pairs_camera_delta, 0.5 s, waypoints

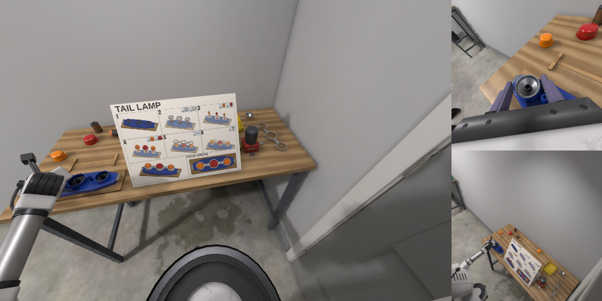R -620 109 568, -72 8 69, 51 -60 61, 57. Base. Camera 540, 0 -70 -71

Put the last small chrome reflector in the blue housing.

position x=+26 y=-32 z=-28 rotation rx=-0.1 ry=+0.0 rz=+0.1 grip=-1 | base forward=+0 left=+0 turn_left=+0.0
